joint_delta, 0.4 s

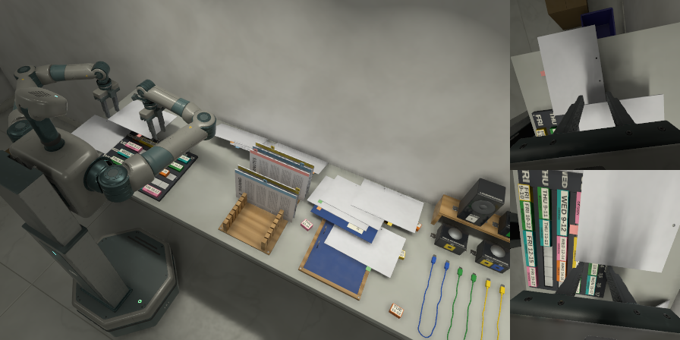R joints 87 16 -84 105 92 -99 0, 522 -8 139, -5 -6 -100, 100 -1 -5, 54. L joints 87 55 -84 115 -89 98 -30, 528 312 131, -6 6 -100, 100 -1 -6, 54. Torso joints 645. Base. Camera -354 -1024 1387, 56 29 -77, 48 -88 2

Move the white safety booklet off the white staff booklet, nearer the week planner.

R491606517478499511381499 L504354503401507502538499 B500500500
